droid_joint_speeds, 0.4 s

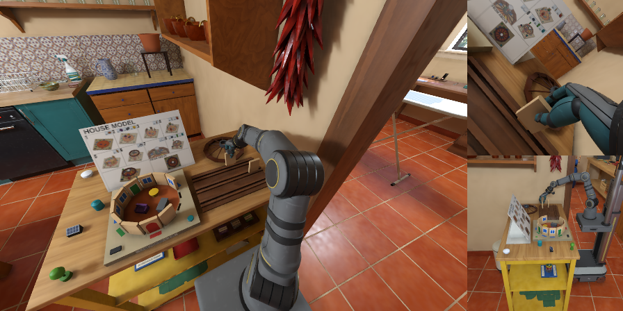R joints 45 19 29 98 12 30 -34, 551 -118 108, 3 0 -100, 100 9 3, 7, tips 13 33 105, 18 54 107, 3 52 106. Torso joints 473. Base. Camera 16 122 613, 68 -33 -65, -43 -90 0

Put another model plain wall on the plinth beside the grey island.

[0.24, -0.29, 0.46, 0.40, 0.53, 0.14, -0.78, 1.00, 0.000, 0.000, 0.000, 0.000, 0.000, 0.000, 0.000, 0.000, 0.000, 0.000, 0.000, 0.000, 0.000]
